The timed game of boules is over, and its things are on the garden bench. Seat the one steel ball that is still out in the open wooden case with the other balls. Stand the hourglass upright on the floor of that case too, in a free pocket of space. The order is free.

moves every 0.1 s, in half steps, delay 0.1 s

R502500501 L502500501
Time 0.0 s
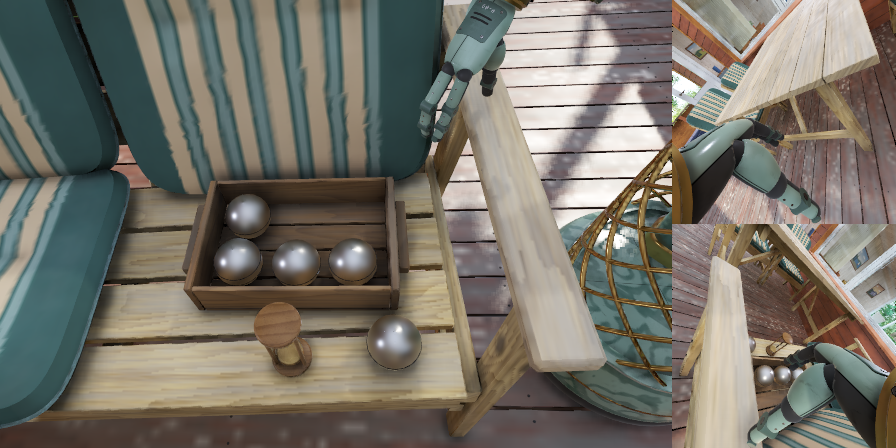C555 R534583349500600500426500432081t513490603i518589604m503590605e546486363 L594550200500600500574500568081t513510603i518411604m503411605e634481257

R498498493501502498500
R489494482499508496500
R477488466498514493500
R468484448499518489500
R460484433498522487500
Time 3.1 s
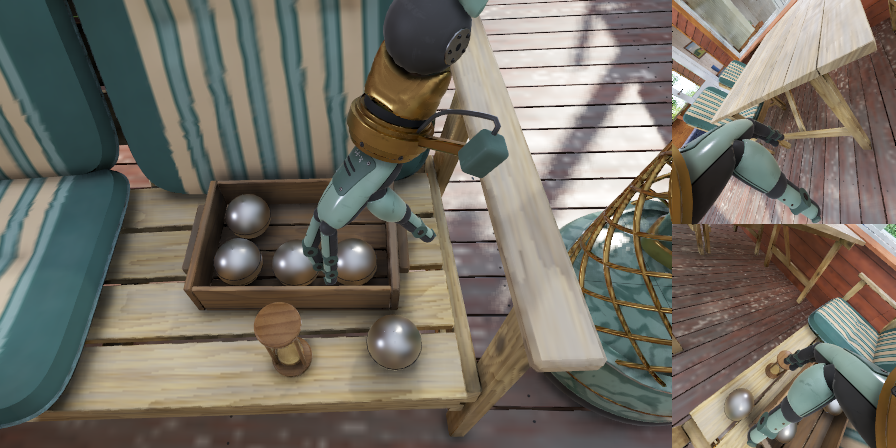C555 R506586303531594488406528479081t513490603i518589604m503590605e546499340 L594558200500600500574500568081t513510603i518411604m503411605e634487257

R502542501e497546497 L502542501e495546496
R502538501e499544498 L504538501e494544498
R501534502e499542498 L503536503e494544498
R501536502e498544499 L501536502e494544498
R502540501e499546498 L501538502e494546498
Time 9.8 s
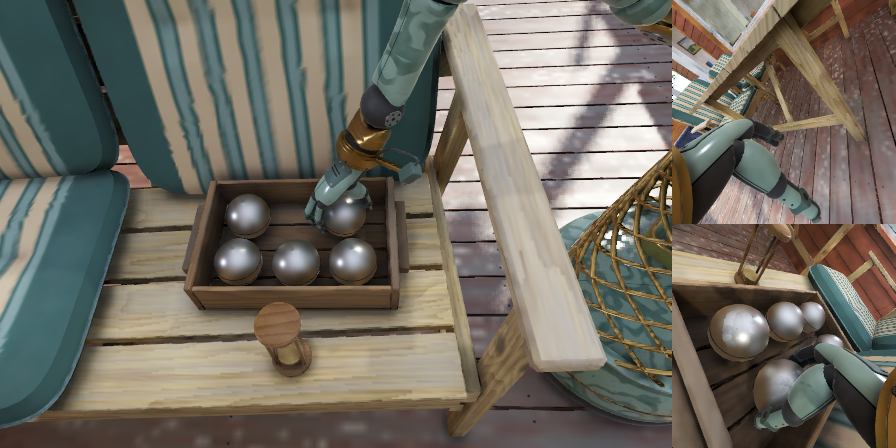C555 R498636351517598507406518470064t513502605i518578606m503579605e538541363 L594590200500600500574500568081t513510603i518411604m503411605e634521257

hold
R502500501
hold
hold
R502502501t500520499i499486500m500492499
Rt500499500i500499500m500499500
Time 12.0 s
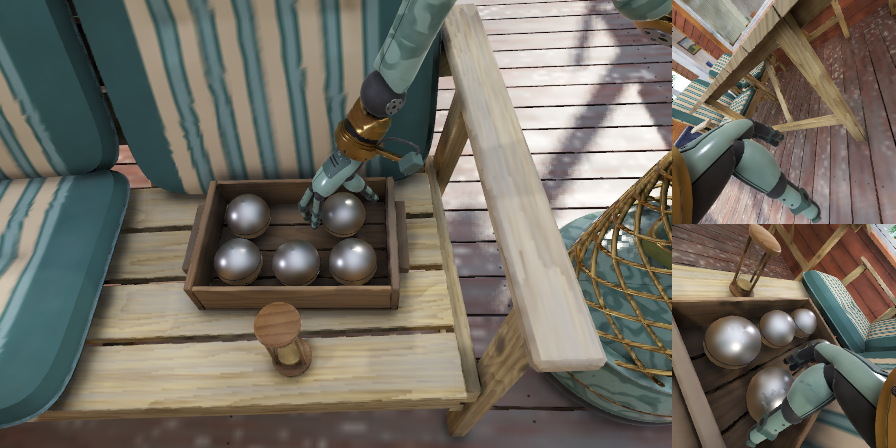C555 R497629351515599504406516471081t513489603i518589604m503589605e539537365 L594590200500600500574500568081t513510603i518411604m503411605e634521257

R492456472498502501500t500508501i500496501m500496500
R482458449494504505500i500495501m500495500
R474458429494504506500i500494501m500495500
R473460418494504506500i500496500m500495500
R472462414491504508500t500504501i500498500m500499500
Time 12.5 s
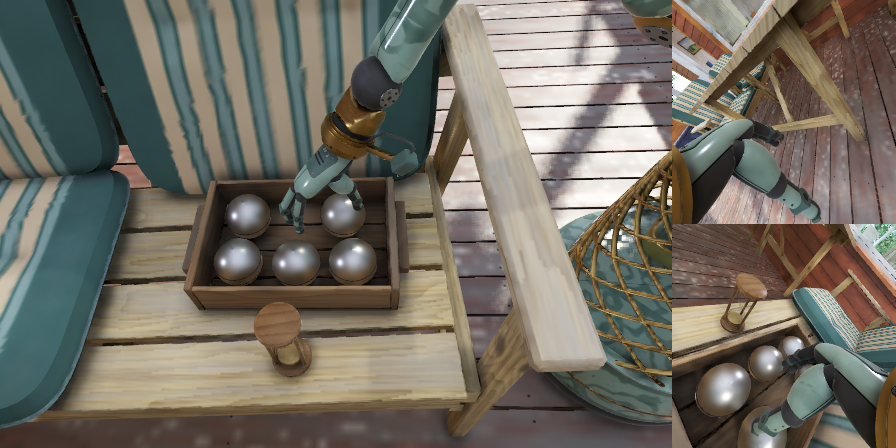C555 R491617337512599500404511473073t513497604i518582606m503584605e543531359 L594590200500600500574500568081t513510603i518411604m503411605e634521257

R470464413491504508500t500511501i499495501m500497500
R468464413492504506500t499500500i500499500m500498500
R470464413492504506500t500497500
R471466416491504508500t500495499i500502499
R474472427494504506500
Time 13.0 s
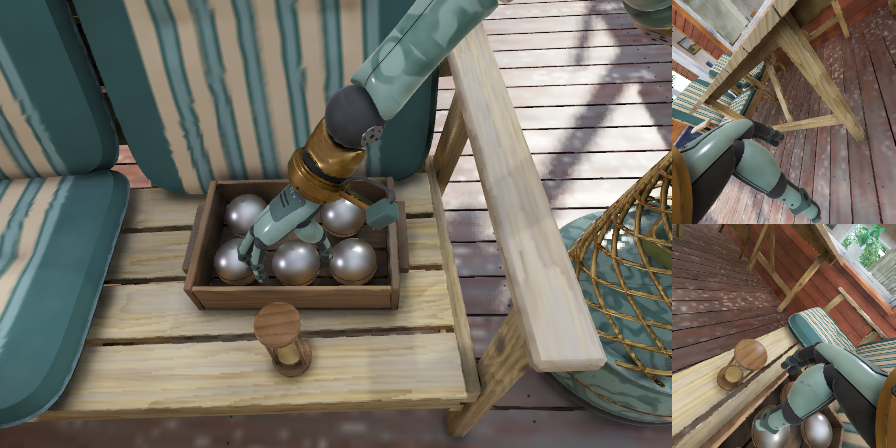C555 R482607313506600493403504477068t512499605i518580606m503581605e544533345 L594590200500600500574500568081t513510603i518411604m503411605e634521257

R480476444494504505500
R489482461t500499500
R494490477497500503500
R499496491
R500498500
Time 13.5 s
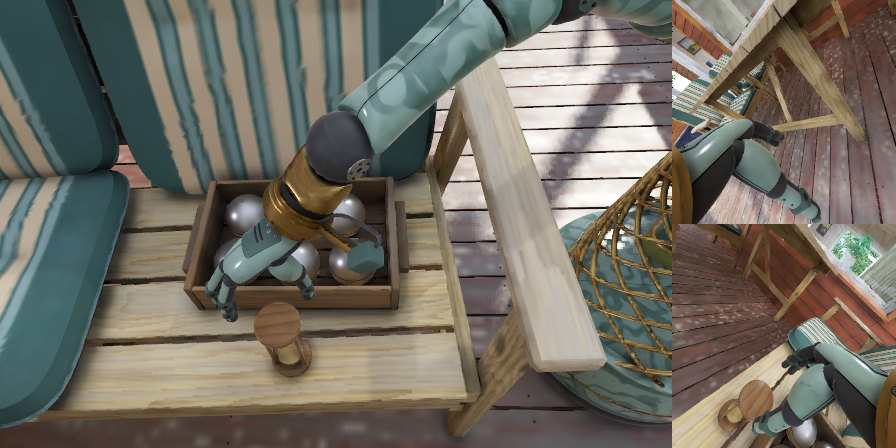C555 R478603300502599489402500479070t513498604i518581605m503581605e544539337 L594590200500600500574500568081t513510603i518411604m503411605e634521257

hold
hold
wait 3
R503500505
hold
hold
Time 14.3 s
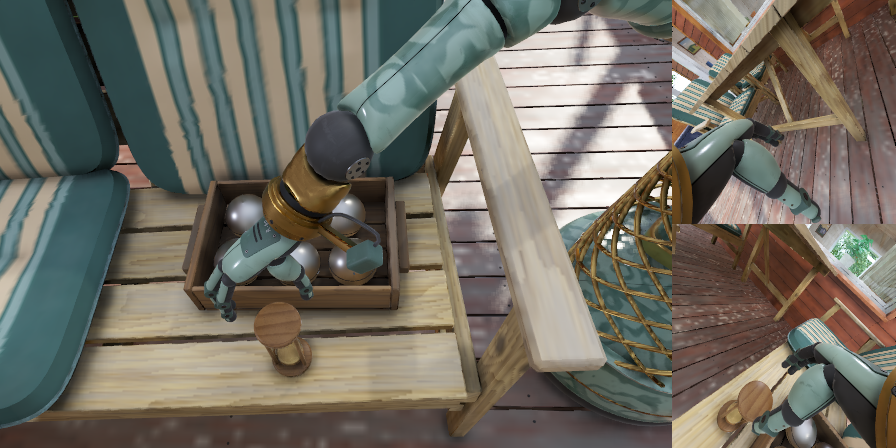C555 R477603301502599489402500479070t513498604i518581605m503581605e544539337 L594590200500600500574500568081t513510603i518411604m503411605e634521257

R502500501
hold
R502506501
R504518499
R504530499
R502538499
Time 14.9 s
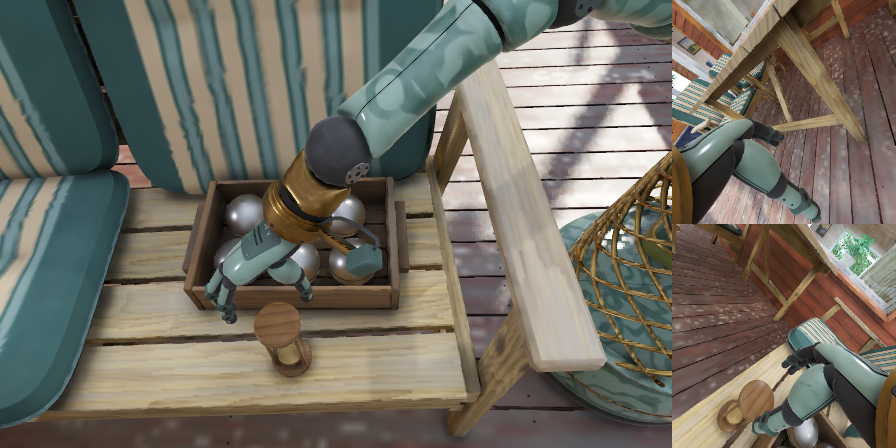C555 R477605300502599489402500479070t513498604i518581605m503581605e544540337 L594590200500600500574500568081t513510603i518411604m503411605e634521257

R503538497
R503534497
R502528499t500509500i500491500m500492500
R502522499t500512500i500487500m500488500
R504514501t500511500i500488500m500488500
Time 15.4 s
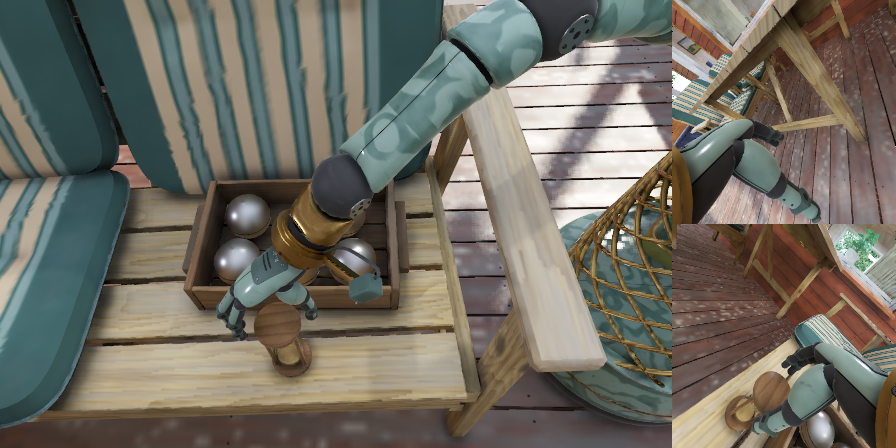C555 R477615299502599489402500479066t513500605i518578605m503579605e542547335 L594590200500600500574500568081t513510603i518411604m503411605e634521257

R504504501t500501500i500499500m500499500
Rt500505500i500498500m500500499
Rt501512499i500494499m500498499
Rt501517498i500490499m500495499
Rt501515499
Rt500517498i499487499m500492499
R501492502
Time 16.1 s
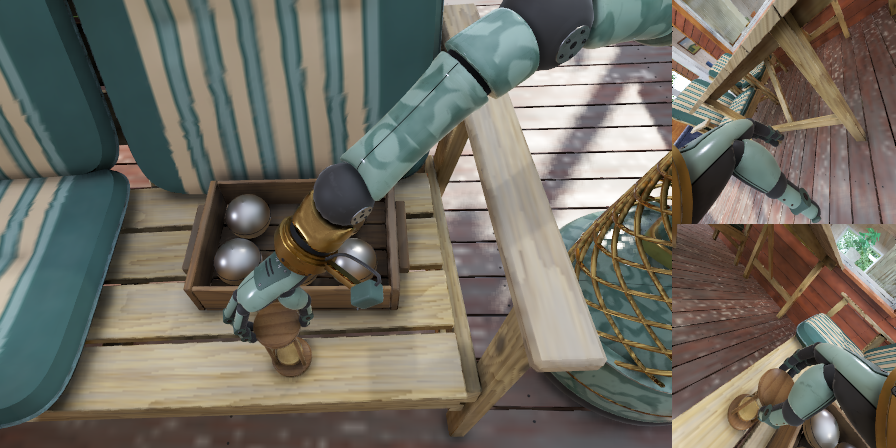C555 R478616299502599489402500479049t513509604i518570605m503571605e542548334 L594590200500600500574500568081t513510603i518411604m503411605e634521257

R501478502
R504462501500502500500t501517498i500488499
R504448501
R503434505500502500500
R503422511e507464519
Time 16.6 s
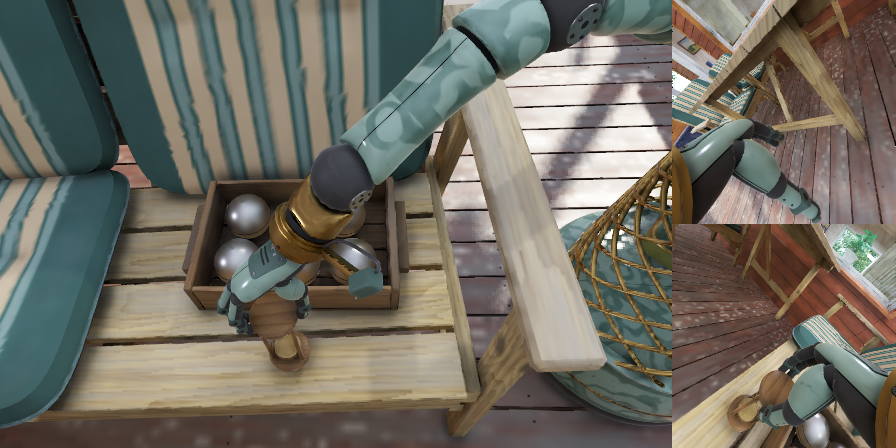C555 R478609299502599489402500480048t513508604i518568605m503570605e543543335 L594590200500600500574500568081t513510603i518411604m503411605e634521257

R503428530500502500500
R501444557500504500500
R501464578
R503484593500502500500
R502496601
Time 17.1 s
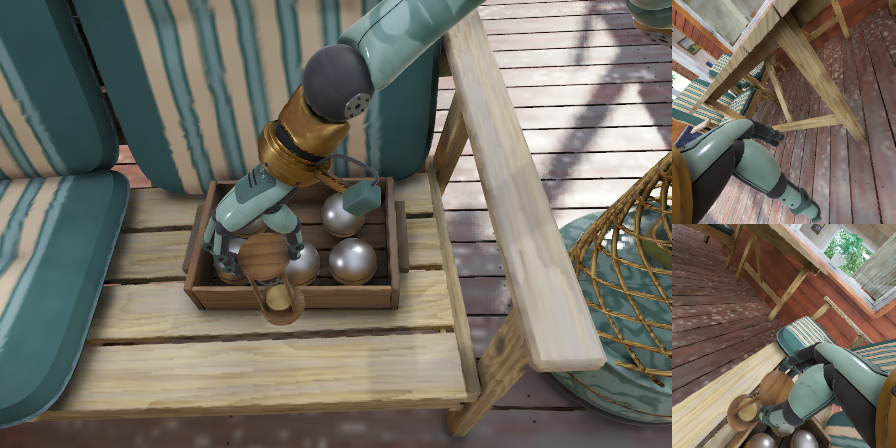C555 R478592311502599489402500482048t513508604i518568605m503570605e546530345 L594590200500600500574500568081t513510603i518411604m503411605e634521257

R501498601502504501500
R501500599502504501500
R503502599
R504504591500502500500
R503510572
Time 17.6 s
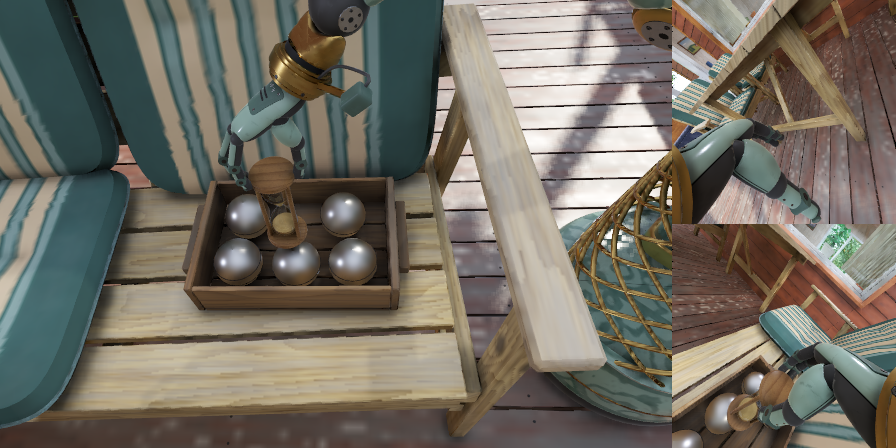C555 R478592339501599489401499484048t513508604i518568605m503570605e547525365 L594590200500600500574500568081t513510603i518411604m503411605e634521257

R502514549502502501500
R502516528
R503512511
hold
R502498501
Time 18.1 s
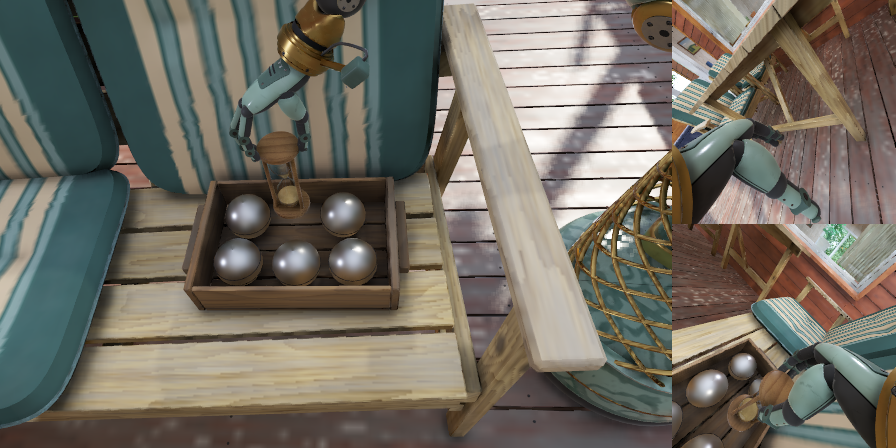C555 R478596351501599489401499485048t513508604i518568605m503570605e547527373 L594590200500600500574500568081t513510603i518411604m503411605e634521257

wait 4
R502498499
hold
R502498499
hold
Ri499489499m502493500
R502500501
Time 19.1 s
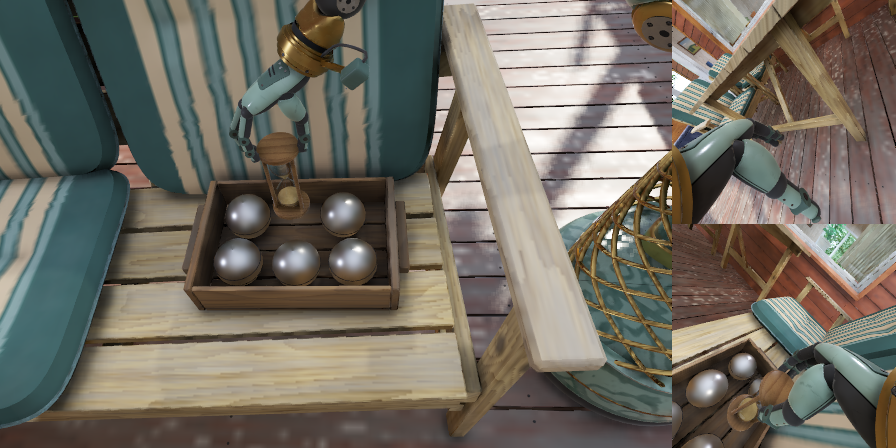C555 R478596351501599489401499486048t513508604i518568605m503570605e547527373 L594590200500600500574500568081t513510603i518411604m503411605e634521257

R502512501
R502528501
R502544501
R502554501
R502550501
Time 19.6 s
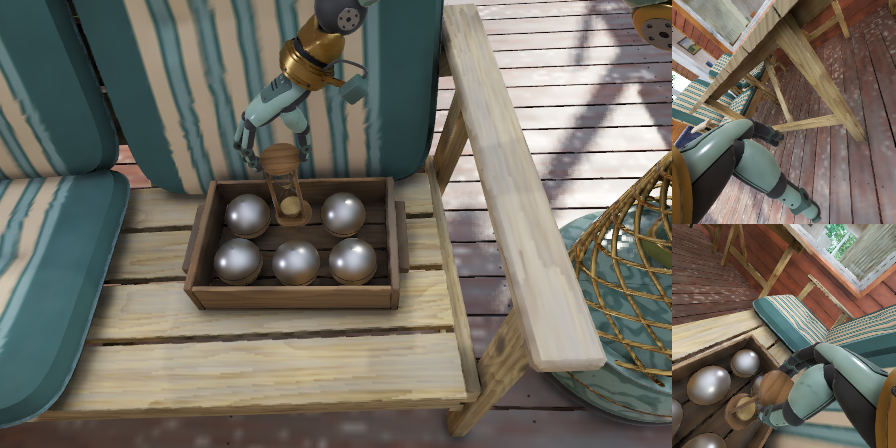C555 R478602351501599489401499486049t513508604i518568605m504571606e545530373 L594590200500600500574500568081t513510603i518411604m503411605e634521257

R504538499
R504526501
R502520501
R502514501
R502512501
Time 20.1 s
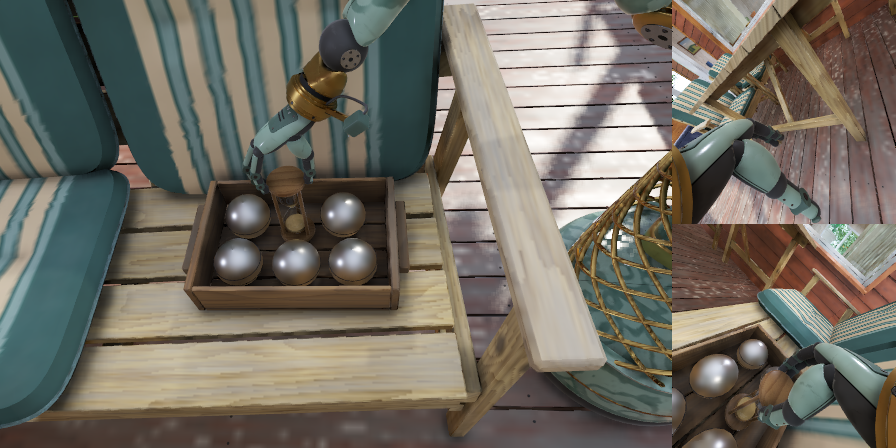C555 R478613351501599489401499486049t513508604i518568605m504571606e541535372 L594590200500600500574500568081t513510603i518411604m503411605e634521257

R502506499
R504504501
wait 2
Rt500509500i499494500m500497500
R502502501t499500500i500499500m500499500
Rt500499500i500501500m500502500
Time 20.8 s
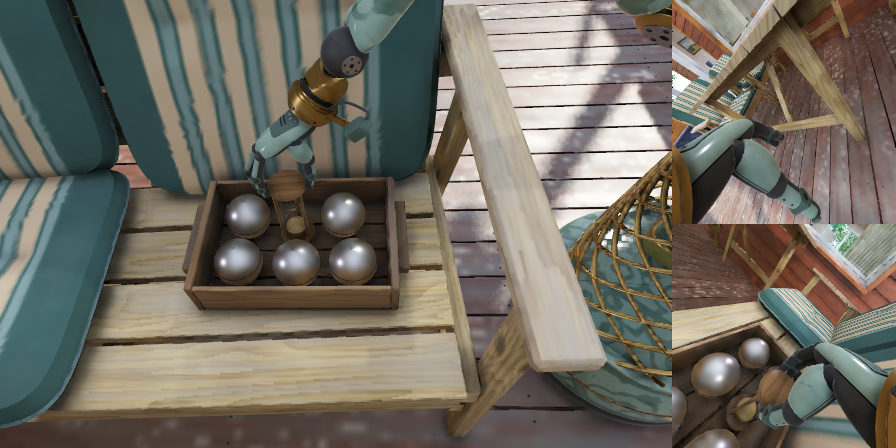C555 R478614350501599489401499486050t513507605i518569606m504571606e541536371 L594590200500600500574500568081t513510603i518411604m503411605e634521257

R501498502t500498500i500503500m500503500
R501482502t500497500i500504500m500504500
R502464501t500493500i500509500m500507500
R504448499t500486499i500516499m500515499
R504436499t500486499i500514499m500514500
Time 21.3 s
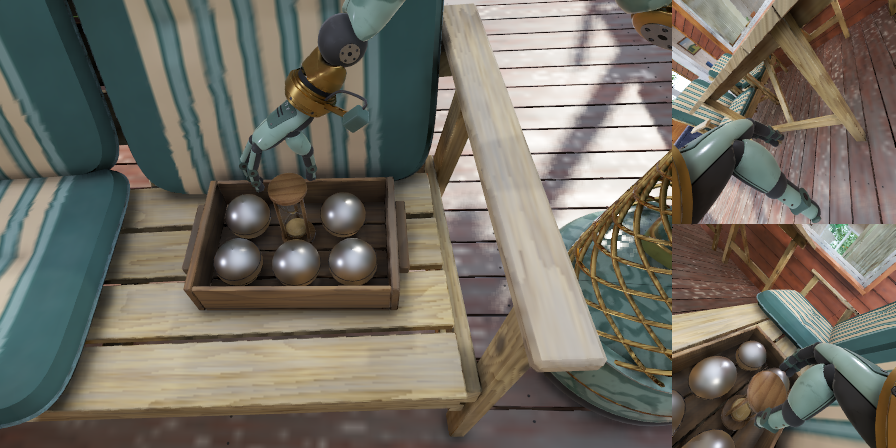C555 R478609351501599489401499486063t513501605i518577606m504577606e542534372 L594590200500600500574500568081t513510603i518411604m503411605e634521257

R502432501i500509499
R502434501
R502450501
R502470501
R502486501m499500499
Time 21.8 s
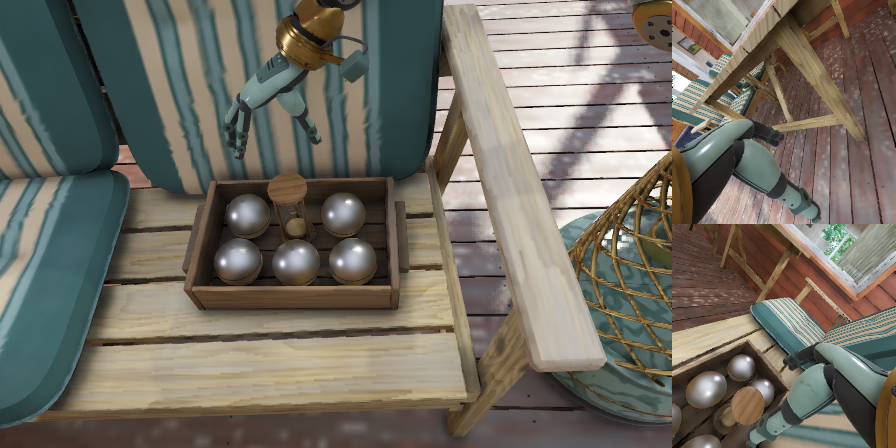C555 R478593351501599489401499486081t513489603i518587605m504589606e548526373 L594590200500600500574500568081t513510603i518411604m503411605e634521257

hold
hold
hold
hold
hold
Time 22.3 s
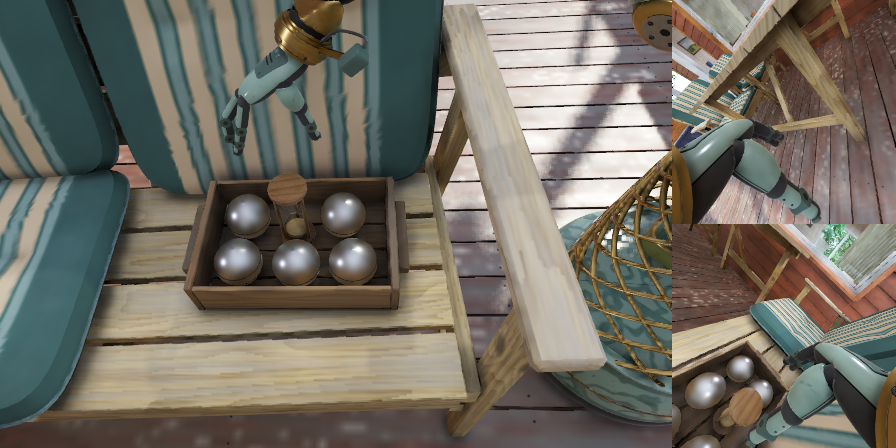C555 R478592351501599489401499486081t513489603i518587605m503589605e548525373 L594590200500600500574500568081t513510603i518411604m503411605e634521257

hold
hold
hold
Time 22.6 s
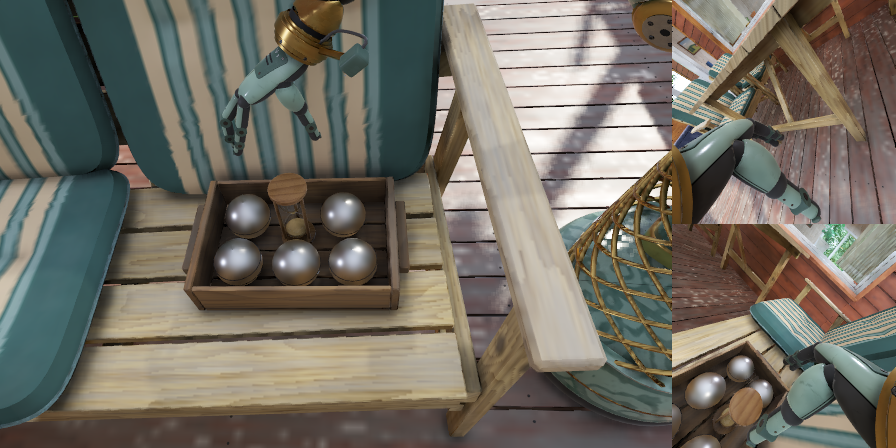C555 R478592351501599489401499486081t513489603i518588605m503589605e548525373 L594590200500600500574500568081t513510603i518411604m503411605e634521257

hold
hold
hold
hold
hold
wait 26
done
